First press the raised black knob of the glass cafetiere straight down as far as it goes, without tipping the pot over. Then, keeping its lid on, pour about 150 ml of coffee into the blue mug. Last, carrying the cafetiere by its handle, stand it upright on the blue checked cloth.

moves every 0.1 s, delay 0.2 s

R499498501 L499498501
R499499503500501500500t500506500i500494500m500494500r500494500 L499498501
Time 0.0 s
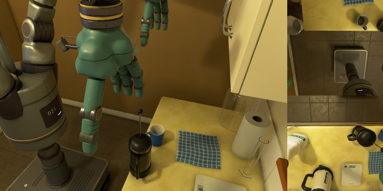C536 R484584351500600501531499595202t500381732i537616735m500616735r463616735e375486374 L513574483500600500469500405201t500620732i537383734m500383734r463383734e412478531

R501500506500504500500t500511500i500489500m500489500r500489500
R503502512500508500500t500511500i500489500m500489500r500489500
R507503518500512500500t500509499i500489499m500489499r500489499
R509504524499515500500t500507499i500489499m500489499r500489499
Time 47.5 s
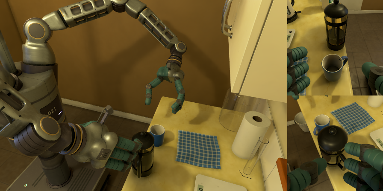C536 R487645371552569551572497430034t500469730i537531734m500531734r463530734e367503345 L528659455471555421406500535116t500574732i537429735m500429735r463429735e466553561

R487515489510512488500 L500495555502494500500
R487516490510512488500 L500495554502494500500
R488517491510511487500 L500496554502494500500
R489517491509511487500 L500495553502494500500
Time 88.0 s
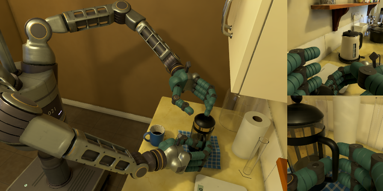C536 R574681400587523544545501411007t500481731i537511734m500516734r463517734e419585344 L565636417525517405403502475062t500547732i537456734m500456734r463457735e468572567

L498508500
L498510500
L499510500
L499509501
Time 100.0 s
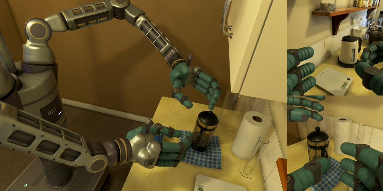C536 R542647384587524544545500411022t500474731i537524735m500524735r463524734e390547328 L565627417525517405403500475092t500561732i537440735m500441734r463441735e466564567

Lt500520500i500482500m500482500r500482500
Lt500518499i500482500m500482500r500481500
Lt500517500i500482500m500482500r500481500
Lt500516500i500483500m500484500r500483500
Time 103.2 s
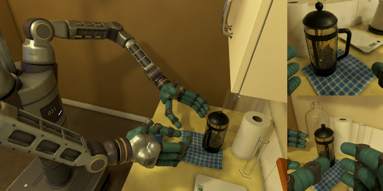C536 R542647384587524544545500411022t500474731i537524735m500524735r463524734e390547328 L568676446554531422418500443159t500596732i537407735m500408735r463407735e450609592

hold
hold
hold
hold
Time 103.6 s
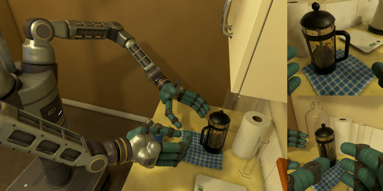C536 R542647384587524544545500411022t500474731i537524735m500524735r463524734e390547328 L568676446554531422418500443159t500596732i537407735m500408735r463407735e450609592

hold
hold
hold
L503499497t500498500i500501500m500501500r500501500
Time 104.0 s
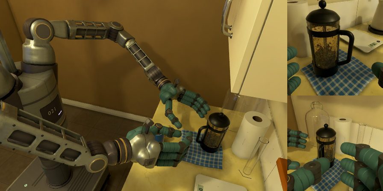C536 R542647384587524544545500411022t500474731i537524735m500524735r463524734e390547328 L568676446554531422417500444159t500596732i537407735m500408735r463407735e451609592

L508501494t500493500i500506500m500507500r500506500
L515503488t500488500i500512500m500512500r500512500
R499499499 L521504485i500512500m500512500r500512500
L526504481t500492500i500512500m500511500r500512500
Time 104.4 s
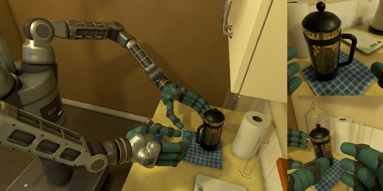C536 R542647384587524544545500411022t500474731i537524735m500524735r463524734e390547328 L571677444554531421417500444152t500592732i537410735m500411735r463410735e452608590

L529505480t500495500i500505500m500505500r500505500
L530505479t500495500i500505500m500504500r500505500
L529505479t500505500i500501500m500501500r500501500
L528506480t500499500i500505500m500505500r500505500
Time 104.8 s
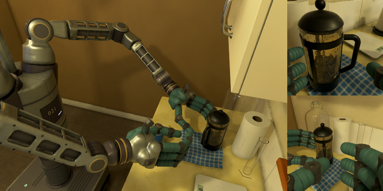C536 R542648384587524544545500411022t500474731i537524735m500524735r463524734e390547328 L582680436553530421417500445132t500583732i537422735m500423734r463422735e461606578

L525505482t500493500i500506500m500506500r500506500e518498459
R499498501 L518503487t500490500i500506500r500506500e513499468
L512500492t500489500i500504500m500504500e507502479
Lt500499500i500496500m500496500r500496500e503506490
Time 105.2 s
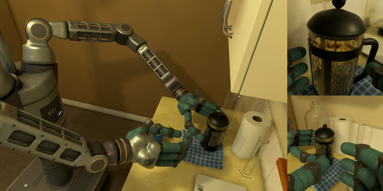C536 R542648384587524544545500411022t500474731i537524735m500524735r463524734e390547328 L593683428552530420416500445124t500581732i537428735m500428734r463428735e469603562

hold
hold
hold
L499498500
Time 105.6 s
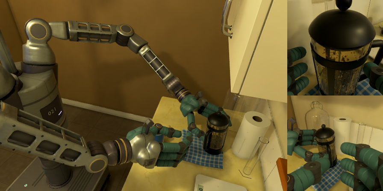C536 R542648384587524544545500411022t500474731i537524735m500524735r463524734e390547328 L595683427553531421417500444122t500577732i537426735m500426734r463426735e471603557

hold
R498498500
R498498500
hold
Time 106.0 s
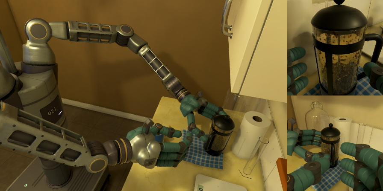C536 R542648384587524544545500411022t500474731i537524735m500524735r463524734e390547328 L596683427554531422417500444124t500577732i537425735m500425734r463425735e471604558

hold
hold
hold
hold
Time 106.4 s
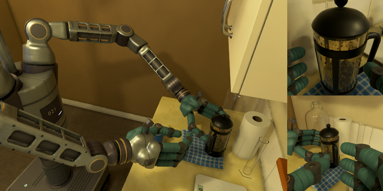C536 R542648384587524544545500411022t500474731i537524735m500524735r463524734e390547328 L596683427554531422418500443124t500577732i537425735m500425734r463425735e471604558

L500498497t500496500i500504500m500504500r500504500
L501498495t500495500i500505500m500505500r500505500
L502498493i500505500m500505500r500505500
L502499494t500496500i500505500m500505500r500505500
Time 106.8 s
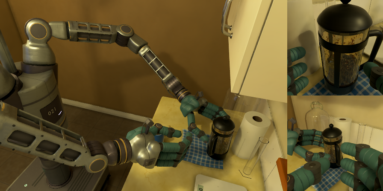C536 R542647384587524544545500411022t500474731i537524735m500524735r463524734e390547328 L596683426554531421417500444121t500576732i537426735m500426734r463426735e471604558

L501499493t500496500i500505500m500505500r500505500
L501498493500500500500t500496500i500505500m500505500r500505500
Lt500496500i500505500m500505500r500505500
Lt500501500i500505500m500505500r500505500
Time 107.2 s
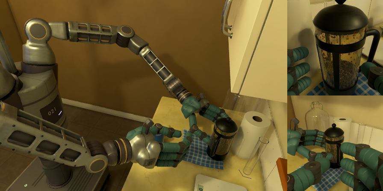C536 R542648384587524544545500411022t500474731i537524735m500524735r463524734e390547328 L597683423554531421417500444110t500571732i537432735m500432734r463433735e472604554

R499498501 Lt500501500i500505500m500505500r500505500
Li500505500m500505500r500505500
Li500505500m500505500r500505500
Li500505500m500505500r500505500
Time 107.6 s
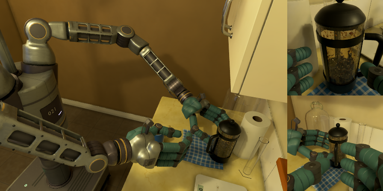C536 R542647384587524544545500411022t500474731i537524735m500524735r463524734e390547328 L598683422554531421417500444104t500570732i537438735m500438734r463438735e472604553

Li500505500m500505500r500505500
Li500505500m500505500r500505500
Li500505500m500505500r500505500
Li500505500m500505500r500505500
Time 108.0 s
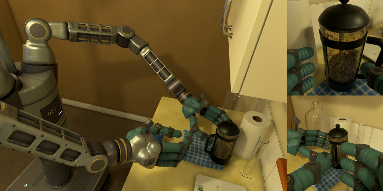C536 R542648384587524544545500411022t500474731i537524735m500524735r463524734e390547328 L598683422554531421417500444098t500570732i537444735m500444735r463444735e472604553

Li500505500m500505500r500505500
Li500505500m500505500r500505500
Li500505500m500505500r500505500
Li500505500m500505500r500505500
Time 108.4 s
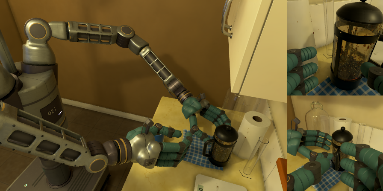C536 R542648384587524544545500411022t500474731i537524735m500524735r463524734e390547328 L597683422554531421417500444093t500571732i537449735m500449735r463449735e472604553

Li500505500m500505500r500505500
Li500505500m500505500r500505500
Li500505500m500505500r500505500
Li500505500m500505500r500505500
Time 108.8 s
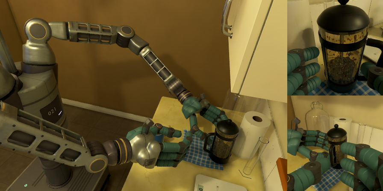C536 R542648384587524544545500411022t500474731i537524735m500524735r463524734e390547328 L598683422554531421417500444087t500571732i537455735m500455735r463455735e472604553

Li500505500m500505500r500505500
Li500505500m500505500r500505500
Li500505500m500505500r500505500
Li500505500m500505500r500505500
